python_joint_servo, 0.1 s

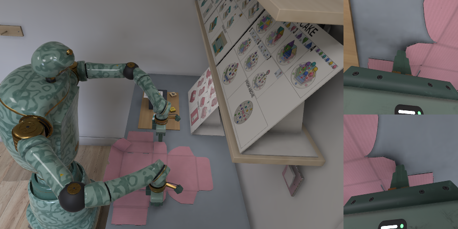R joints 95 50 -88 83 118 -101 64, 581 -325 30, 0 3 -100, 0 -100 -3, 0. L joints 105 13 -104 73 124 -90 85, 584 53 30, -1 -4 -100, 0 -100 4, 0. Torso joints 222. Base. Camera 585 -935 993, 4 78 -62, 100 0 6
right.servo_j([1.656, 0.871, -1.538, 1.442, 2.051, -1.760, 1.119])
right.gripper.move(0.000)
left.servo_j([1.827, 0.230, -1.819, 1.266, 2.156, -1.572, 1.482])
left.gripper.move(0.000)
torso.move(0.222)
base.move(0.000, 0.000, 0.000)

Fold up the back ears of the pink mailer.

right.servo_j([1.660, 0.885, -1.503, 1.435, 2.128, -1.749, 1.083])
left.servo_j([1.826, 0.264, -1.771, 1.294, 2.170, -1.533, 1.453])
base.move(0.000, 0.000, 0.001)
